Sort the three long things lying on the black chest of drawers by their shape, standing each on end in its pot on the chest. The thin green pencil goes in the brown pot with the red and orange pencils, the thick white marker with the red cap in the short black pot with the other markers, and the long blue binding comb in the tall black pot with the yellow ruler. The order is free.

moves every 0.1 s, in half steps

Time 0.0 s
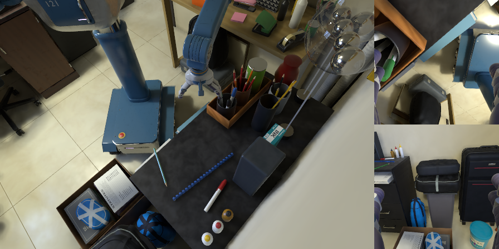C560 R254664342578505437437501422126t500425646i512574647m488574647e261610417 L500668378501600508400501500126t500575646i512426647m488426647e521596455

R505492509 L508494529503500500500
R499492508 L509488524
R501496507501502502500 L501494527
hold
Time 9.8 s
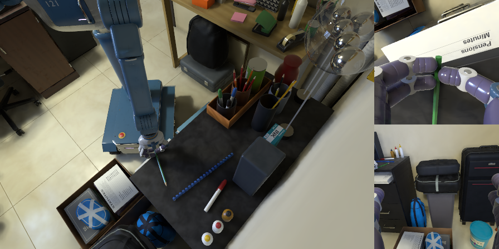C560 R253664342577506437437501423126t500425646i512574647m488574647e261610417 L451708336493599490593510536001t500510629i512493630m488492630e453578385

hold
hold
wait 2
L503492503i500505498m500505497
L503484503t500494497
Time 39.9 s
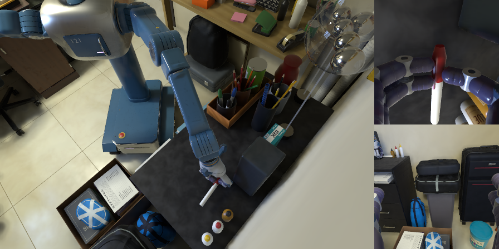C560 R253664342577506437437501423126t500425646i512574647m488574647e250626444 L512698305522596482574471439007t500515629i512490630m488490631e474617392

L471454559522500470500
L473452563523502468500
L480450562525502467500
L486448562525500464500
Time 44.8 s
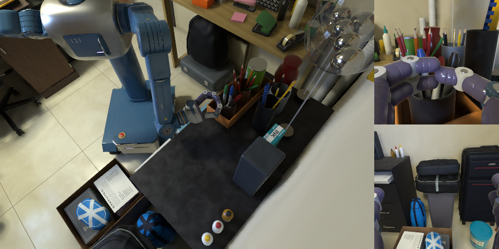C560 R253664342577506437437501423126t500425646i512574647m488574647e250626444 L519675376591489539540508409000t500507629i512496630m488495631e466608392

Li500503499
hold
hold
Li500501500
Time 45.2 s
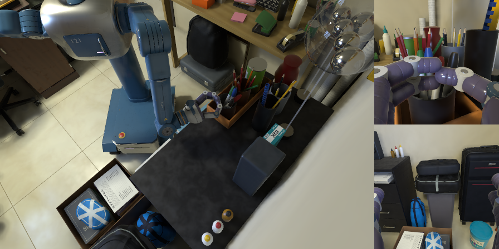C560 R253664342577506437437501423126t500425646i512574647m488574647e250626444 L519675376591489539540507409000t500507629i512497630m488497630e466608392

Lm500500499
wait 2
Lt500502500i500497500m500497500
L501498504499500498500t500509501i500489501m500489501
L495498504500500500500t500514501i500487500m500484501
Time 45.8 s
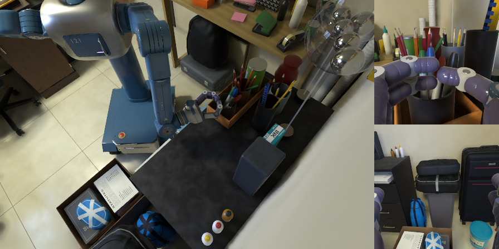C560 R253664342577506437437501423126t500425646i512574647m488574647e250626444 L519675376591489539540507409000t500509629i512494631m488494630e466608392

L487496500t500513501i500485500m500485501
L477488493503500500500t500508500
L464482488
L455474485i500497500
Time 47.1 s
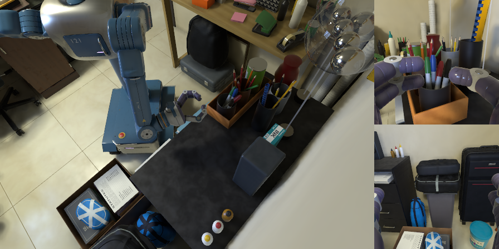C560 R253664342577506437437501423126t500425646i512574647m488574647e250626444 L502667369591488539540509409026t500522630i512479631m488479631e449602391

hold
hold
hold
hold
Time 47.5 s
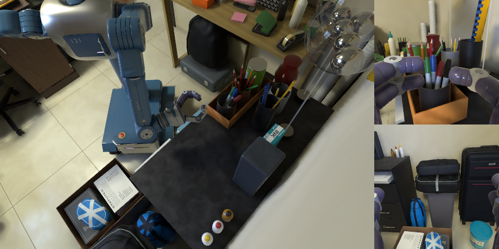C560 R253664342577506437437501423126t500425646i512574647m488574647e250626444 L502666369591488539540509409026t500522630i512479631m488479631e449602390

hold
hold
hold
hold
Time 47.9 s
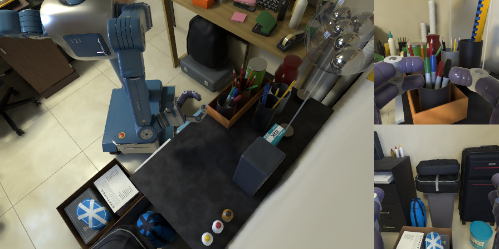C560 R253664342577506437437501423126t500425646i512574647m488574647e250626444 L502666369591488539540509409026t500522630i512479631m488479631e449602390

done
